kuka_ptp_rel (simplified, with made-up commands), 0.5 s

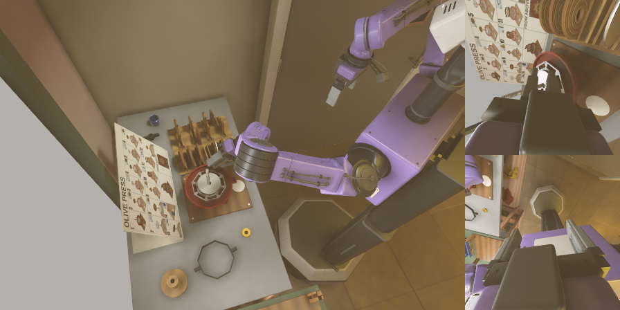R joints 156 14 78 107 4 -100 111, 259 40 432, 0 0 -100, 0 -100 0, 94. L joints 125 44 25 121 -98 -101 85, 485 392 140, 39 71 -59, -28 -52 -81, 20. Torso joints 799. Base. Camera 69 732 1085, 35 -38 -86, -71 -70 2

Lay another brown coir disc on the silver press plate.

L: PTP_REL {A1 -2.81, A2 3.58, A3 8.99, A4 -18.39, A5 15.31, A6 16.80, A7 -32.17}
L: GRIP(29.3)
